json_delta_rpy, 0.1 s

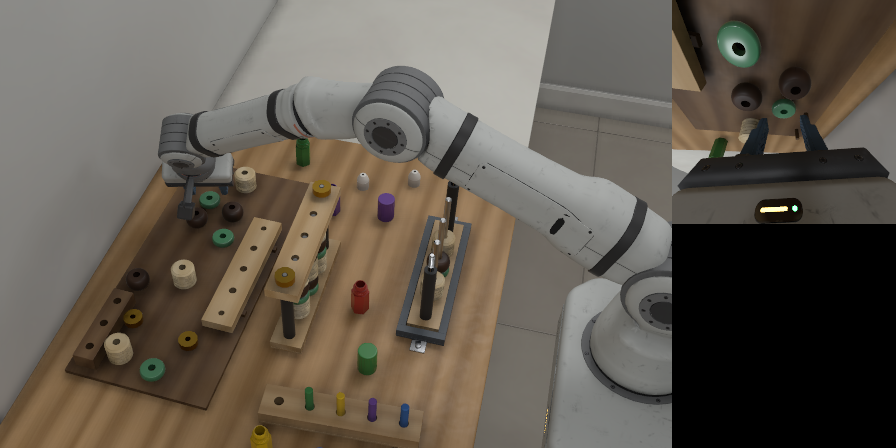R 792 -197 47, 12 -46 -88, 96 27 -1, 45. Base. Camera 274 777 1082, 19 -66 -72, -96 -27 -1

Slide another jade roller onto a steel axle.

{"arm": {"position": {"x": -0.2, "y": 0.0, "z": -4.8}}}
